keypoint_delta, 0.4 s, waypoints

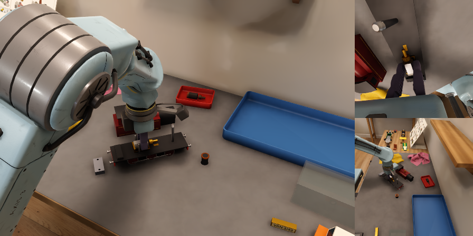R -70 510 552, 0 100 -1, 32 -1 -95, 19. Base. Camera 563, 1 62 79, 100 -2 0

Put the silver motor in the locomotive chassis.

R500502500506500481494500517 B500500500
